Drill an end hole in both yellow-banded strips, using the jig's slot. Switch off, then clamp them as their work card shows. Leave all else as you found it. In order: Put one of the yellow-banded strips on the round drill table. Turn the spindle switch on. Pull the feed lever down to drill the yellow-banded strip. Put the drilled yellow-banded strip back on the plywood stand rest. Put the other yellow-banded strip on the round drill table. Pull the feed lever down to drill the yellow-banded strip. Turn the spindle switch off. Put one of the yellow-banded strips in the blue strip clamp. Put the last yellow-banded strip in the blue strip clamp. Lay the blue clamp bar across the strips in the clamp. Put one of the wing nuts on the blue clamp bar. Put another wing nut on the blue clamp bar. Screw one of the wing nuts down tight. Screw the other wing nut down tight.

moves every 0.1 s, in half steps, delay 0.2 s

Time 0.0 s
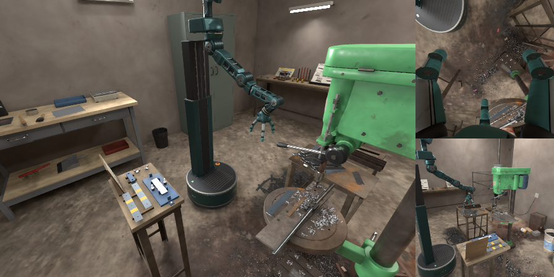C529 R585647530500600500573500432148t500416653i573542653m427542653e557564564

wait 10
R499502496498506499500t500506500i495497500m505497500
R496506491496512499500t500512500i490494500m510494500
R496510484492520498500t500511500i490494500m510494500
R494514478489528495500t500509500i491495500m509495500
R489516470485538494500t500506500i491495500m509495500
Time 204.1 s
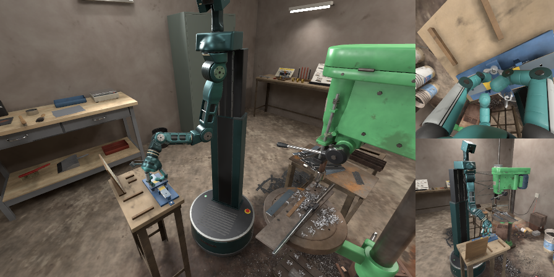C529 R418667433493598481535520591012t500503650i517510613m483510613e486623491

R484500543t500497502
R507500545t500499501
R528500536
R542500520t500503498
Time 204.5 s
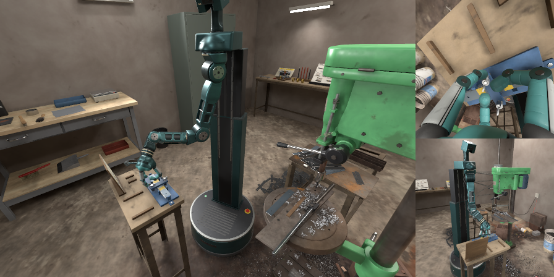C529 R414667440493598481535521591012t500496654i517510613m483510613e486623493

R546502500t500505497
R541502478t500506497
R528502464t500505498
R509502459
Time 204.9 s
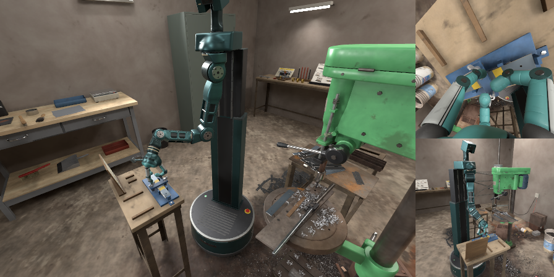C529 R421667443492598481536521591011t500498653i517510613m483510613e493624495

R491502463
R479502472t500496502
R472500482
R471500492t500494503
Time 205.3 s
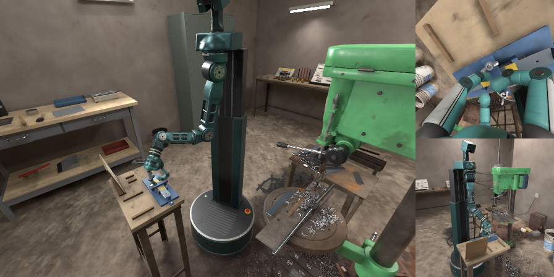C529 R422667435493598481536520591013t500505650i517510613m483510613e490623493

R473500499t500493504
R474498505t500493504
R476498506t500492504
Rt500492504
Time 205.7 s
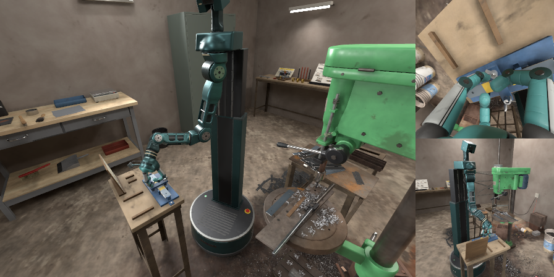C529 R419667434494598481535520591012t500503651i517510613m483510613e486622491

Rt500492504
R480500505
Rt500494503
R484498504
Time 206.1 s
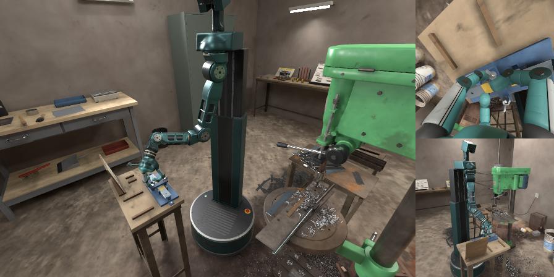C529 R418667435494598481535520591010t500499653i517510613m483510613e486622491

R485498502t500496502
R492498500t500498501
R505496495
R514482495t500499500
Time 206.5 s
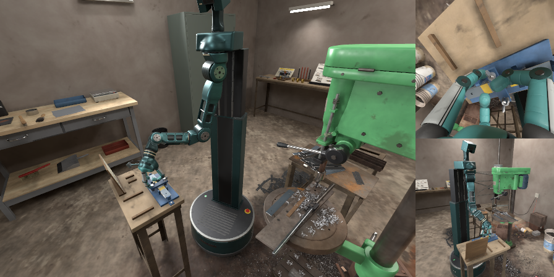C529 R418667435493598481535520591012t500497654i517510613m483510613e486622491

R516458500t500501499
R525450521500488500500t500504498
R544468551501472498500
R553490572501462498500
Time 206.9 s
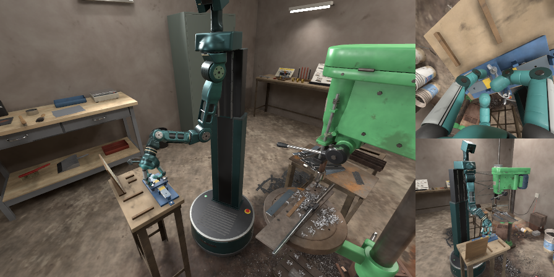C529 R421660436493598481533521592011t500497654i517510613m483510613e488623492

R552500576500462500500
R544510561500468500500
R532522544500478500500
R518532526500488500500
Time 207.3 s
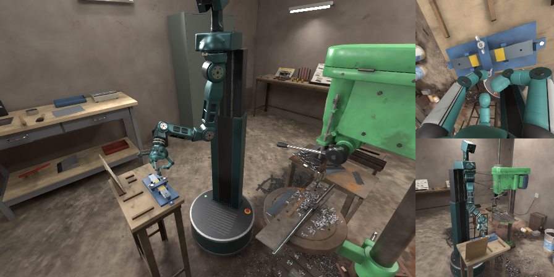C529 R433660451499598479506521598010t500500653i517510613m483510613e495625498

R508534510
R501526502501498498500
R500512500
hold
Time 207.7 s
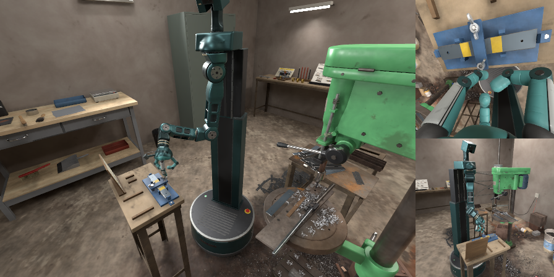C529 R435666454500598479502521598010t500500653i517510613m483510613e498625499

R500500500
hold
R505500497
R512500493
R517500484
